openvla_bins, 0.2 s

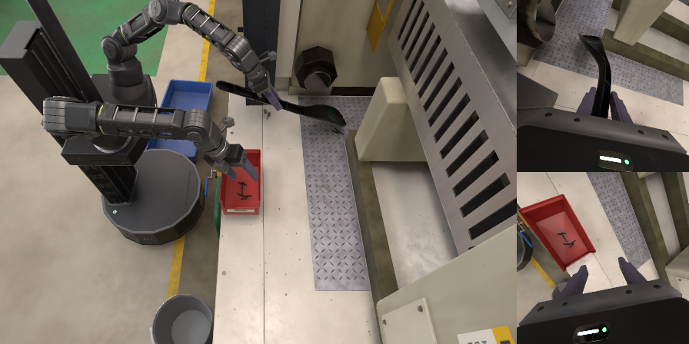R -45 11 996, 41 48 77, 88 1 -48, 68. L 73 -258 1203, 53 52 67, 4 77 -63, 32. Camera 1937, 1 -53 -85

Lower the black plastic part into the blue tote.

128 128 128 128 128 128 158 126 126 134 149 133 148 0
